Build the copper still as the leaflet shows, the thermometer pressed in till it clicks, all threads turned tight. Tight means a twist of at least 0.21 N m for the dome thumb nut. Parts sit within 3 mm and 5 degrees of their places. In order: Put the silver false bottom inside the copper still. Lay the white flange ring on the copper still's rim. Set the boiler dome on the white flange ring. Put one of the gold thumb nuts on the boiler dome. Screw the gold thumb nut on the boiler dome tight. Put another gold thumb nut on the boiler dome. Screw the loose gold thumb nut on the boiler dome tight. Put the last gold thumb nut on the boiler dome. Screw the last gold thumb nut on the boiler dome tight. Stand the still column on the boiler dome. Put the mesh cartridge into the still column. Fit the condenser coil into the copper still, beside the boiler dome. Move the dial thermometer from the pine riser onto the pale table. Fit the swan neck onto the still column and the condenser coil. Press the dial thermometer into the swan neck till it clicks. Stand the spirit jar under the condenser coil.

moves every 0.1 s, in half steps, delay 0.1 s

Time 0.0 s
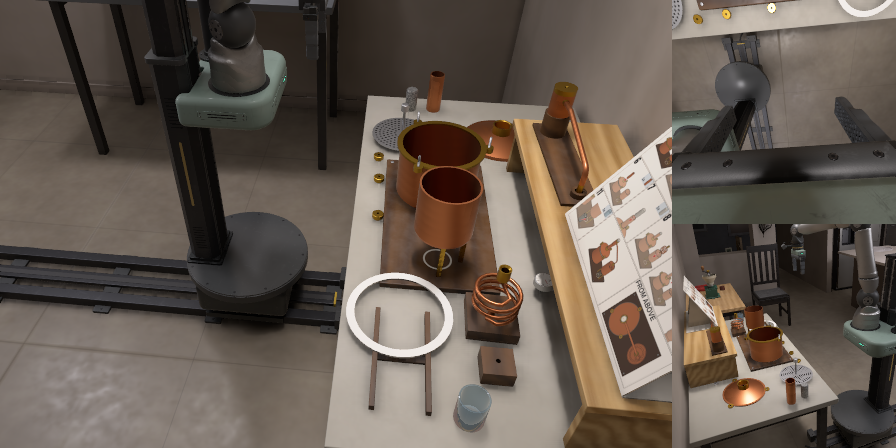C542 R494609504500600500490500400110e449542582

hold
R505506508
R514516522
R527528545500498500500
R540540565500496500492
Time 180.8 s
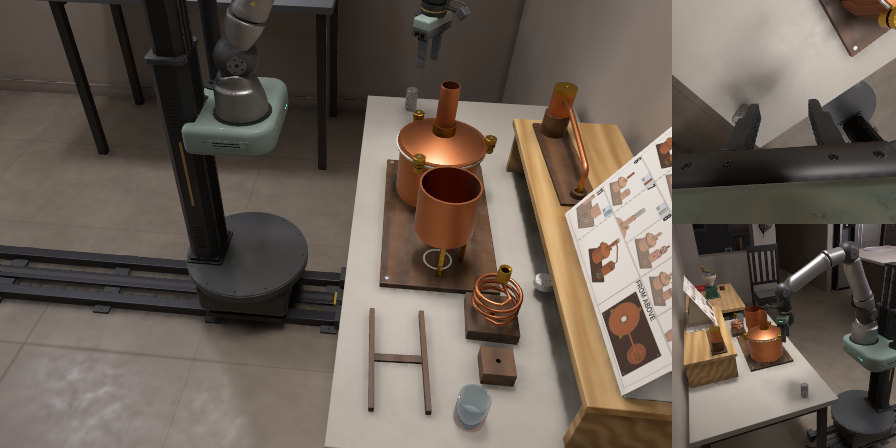C542 R564664600500600499439500421052e480572599

R496560603501462502500
R496562603500466500500
R494564597500470500500
R495566587500476500500
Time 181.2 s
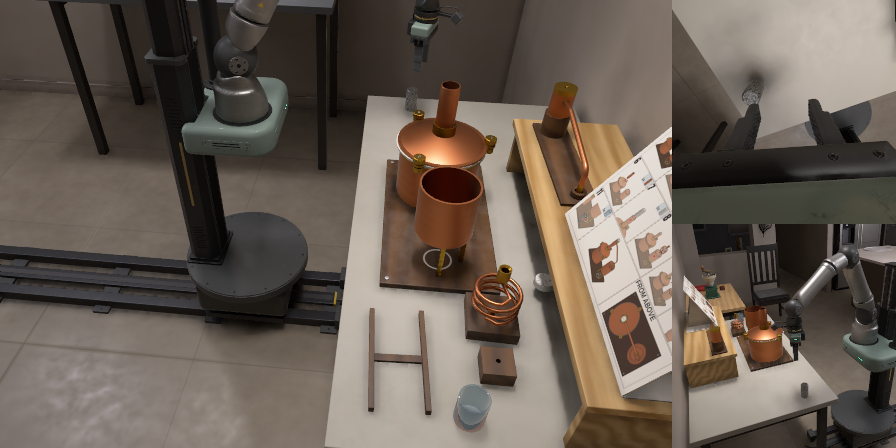C542 R563677623500600500463500407052e485575606

R497566572502484499500
R496560553502492499500
R498548533
R500536519
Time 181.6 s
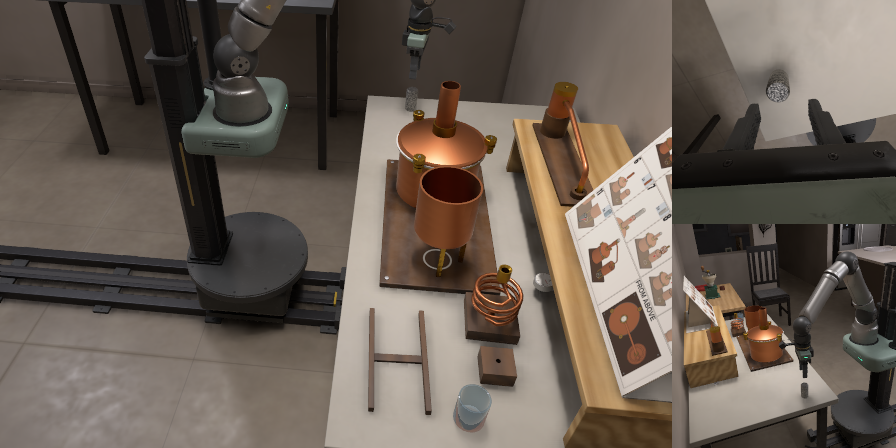C542 R562691637500600500473500404052e491580613

R501522509
R499510503
hold
hold
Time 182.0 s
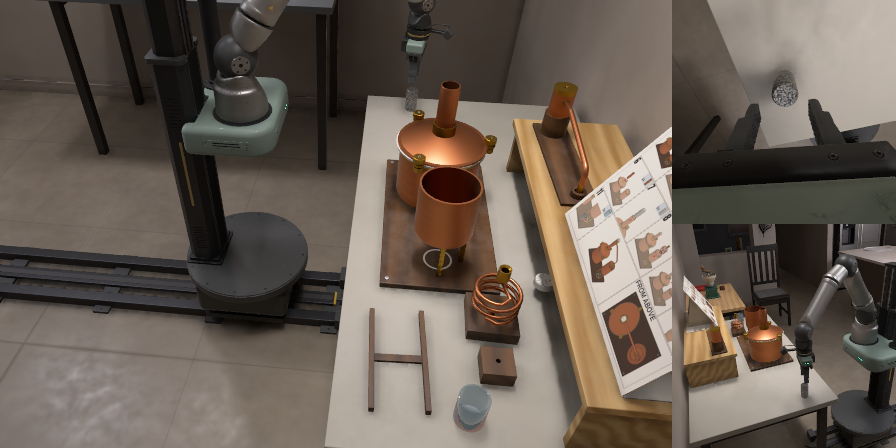C542 R562695639500600500473500404052e494583615

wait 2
R502516499
R502532499
R502542499
R501542497
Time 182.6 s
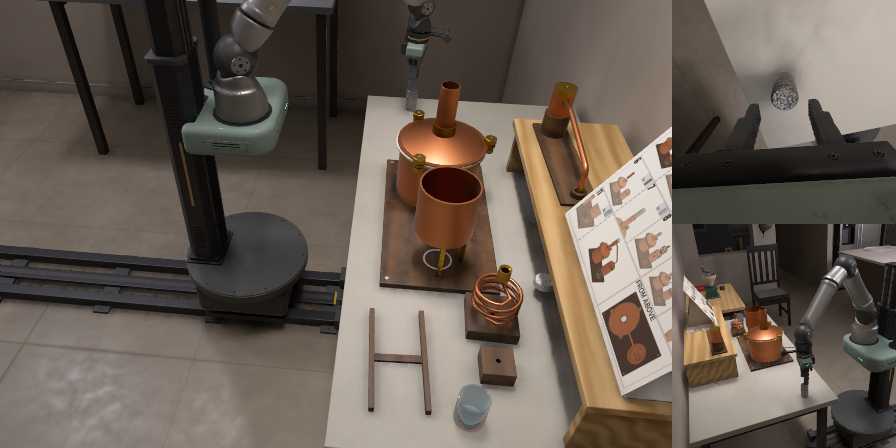C542 R563698639500600500473500404052e495584615

R502534499
R500522500
R500510500
hold
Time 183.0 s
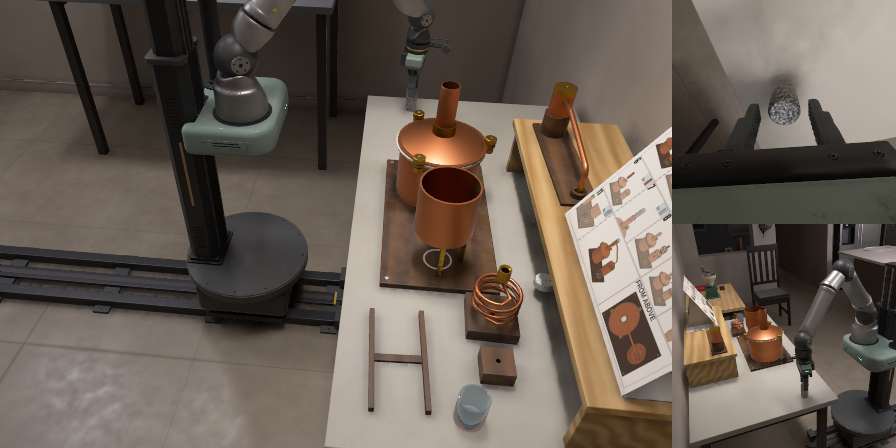C542 R563706639500600500473500404052e499587616

hold
R500500500500500500479
hold
hold
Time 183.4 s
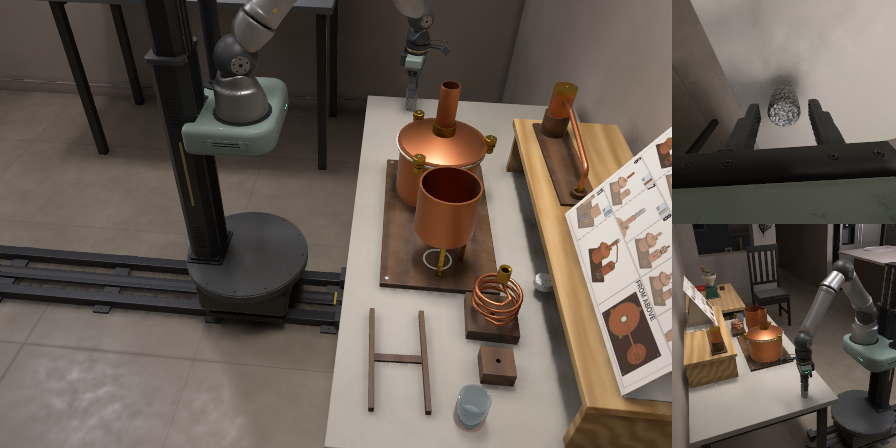C542 R563706639500600500473500404041e499587616

hold
hold
R500500500500500500496
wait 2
R499482498
R500460493
R500438478
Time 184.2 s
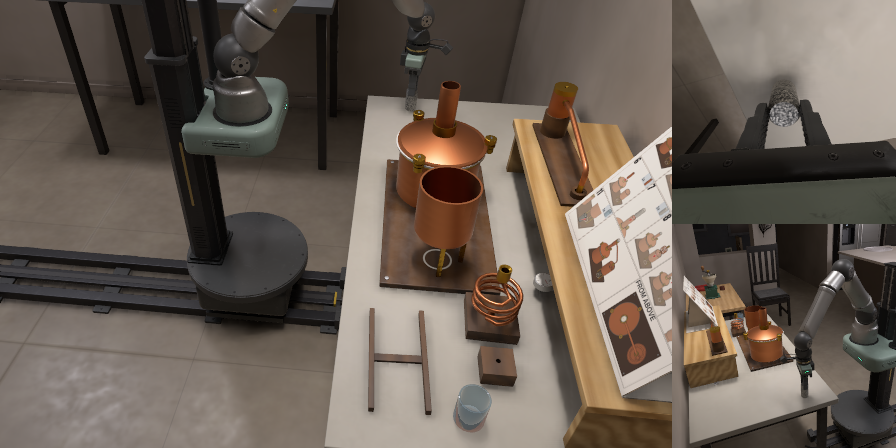C542 R563704638500600500473500404034e497585615

R504424462500502500500
R504412440500508500500
R503410421500512500500
R504412411500516500500
